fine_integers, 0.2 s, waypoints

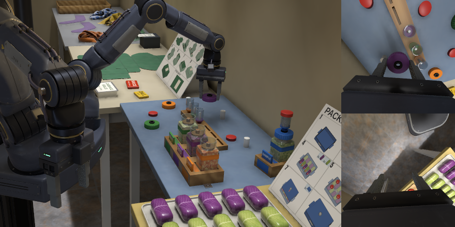R 353 -502 237, 0 0 -100, 24 97 0, 76. L 475 488 105, 0 0 -100, -100 -3 0, 58. Base. Camera 727 -1217 742, -22 90 -39, 97 25 3
35275,-50167,23695,-3732,-31189,10,7562,47475,48803,10466,-22525,21869,26,5771,0,0,0

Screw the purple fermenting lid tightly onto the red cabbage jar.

35281,-50104,23721,-3728,-31236,-105,7562,48163,38919,13898,-27186,15653,-79,4735,-4,-8,-5
